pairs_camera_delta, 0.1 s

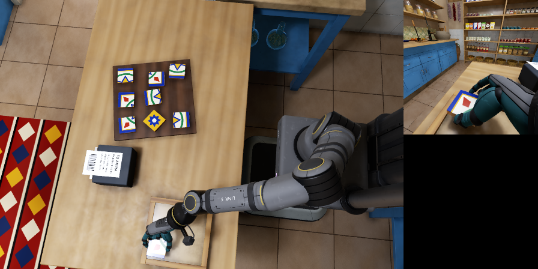R -132 329 925, -10 84 53, -99 -15 6, 34, tips 14 7 105, 13 70 105, 5 38 53. Base. Camera 1032, -1 -26 -97

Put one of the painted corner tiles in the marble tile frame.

position x=-1 y=+10 z=+4 rotation rx=-0.3 ry=-0.3 rz=-1.1 grip=-15 thumb thumb_x=-1 thumb_y=+10 thumb_z=-1 index index_x=+1 index_y=-9 index_z=-1 middle middle_x=+0 middle_y=+0 middle_z=+0 | base forward=+0 left=+0 turn_left=+0.0
